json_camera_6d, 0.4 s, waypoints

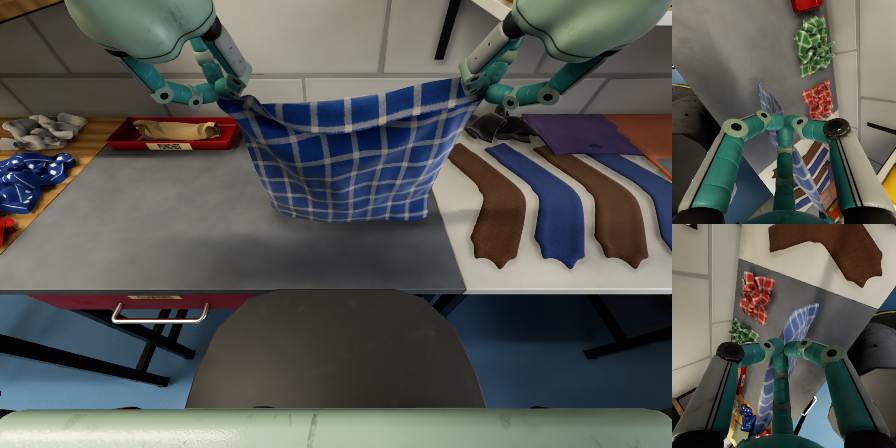R 167 -149 268, 0 8 100, -22 97 -7, 2, tips 0 -10 143, 4 6 142, -10 1 143. L -129 -149 270, 0 8 100, -19 -98 8, 0, tips 0 8 142, 8 -4 143, -6 -2 142. Base. Head 0 52. Camera 1207, 0 -62 -78
{"right": {"position": [0.167, -0.149, 0.268], "rotation": [0.976, 0.216, -0.020, -0.217, 0.973, -0.074], "gripper": 0.002, "thumb": [0.000, -0.010, 0.143], "index": [0.004, 0.006, 0.142], "middle": [-0.010, 0.001, 0.143]}, "left": {"position": [-0.129, -0.149, 0.270], "rotation": [-0.981, 0.192, -0.016, -0.192, -0.978, 0.077], "gripper": 0.000, "thumb": [0.000, 0.008, 0.142], "index": [0.008, -0.004, 0.143], "middle": [-0.006, -0.002, 0.142]}, "base": [0.000, 0.000, 0.000], "head": [-0.001, 0.899]}

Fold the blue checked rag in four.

{"right": {"position": [0.166, -0.157, 0.228], "rotation": [0.979, 0.205, -0.001, -0.205, 0.979, 0.020], "gripper": 0.018, "thumb": [0.000, 0.010, 0.130], "index": [-0.017, -0.010, 0.122], "middle": [0.018, -0.010, 0.122]}, "left": {"position": [-0.129, -0.158, 0.229], "rotation": [-0.981, 0.192, 0.003, -0.192, -0.981, -0.021], "gripper": 0.020, "thumb": [0.000, -0.011, 0.130], "index": [-0.018, 0.010, 0.122], "middle": [0.019, 0.011, 0.122]}, "base": [0.000, 0.000, 0.000], "head": [-0.001, 0.898]}
